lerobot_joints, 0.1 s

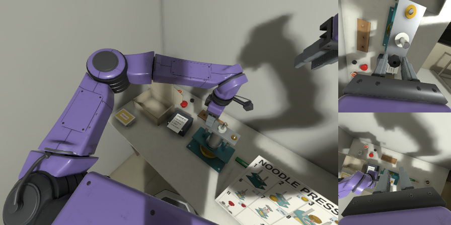R joints 156 46 63 99 85 101 9, 500 -199 530, 50 6 -86, 11 -99 0, 28. L joints 111 9 76 86 82 98 -64, 471 -44 249, 0 0 -100, -96 29 0, 38. Torso joints 744. Base. Camera 121 25 693, 58 20 -79, 33 -94 0
{"right_j1.pos": 155.5, "right_j2.pos": 45.7, "right_j3.pos": 62.7, "right_j4.pos": 99.0, "right_j5.pos": 84.7, "right_j6.pos": 100.9, "right_j7.pos": 9.5, "right_grip.pos": 29, "left_j1.pos": 110.8, "left_j2.pos": 9.2, "left_j3.pos": 75.8, "left_j4.pos": 85.6, "left_j5.pos": 81.8, "left_j6.pos": 98.0, "left_j7.pos": -64.4, "left_grip.pos": 40, "t1.pos": 744.0, "forward.pos": 0.0, "left.pos": 0.0, "turn_left.pos": 0.0}

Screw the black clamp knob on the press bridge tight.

{"right_j1.pos": 155.5, "right_j2.pos": 45.7, "right_j3.pos": 62.7, "right_j4.pos": 99.0, "right_j5.pos": 84.7, "right_j6.pos": 100.9, "right_j7.pos": 9.5, "right_grip.pos": 29, "left_j1.pos": 109.9, "left_j2.pos": 9.5, "left_j3.pos": 76.8, "left_j4.pos": 85.7, "left_j5.pos": 80.3, "left_j6.pos": 98.9, "left_j7.pos": -29.5, "left_grip.pos": 40, "t1.pos": 744.0, "forward.pos": 0.0, "left.pos": 0.0, "turn_left.pos": 0.0}
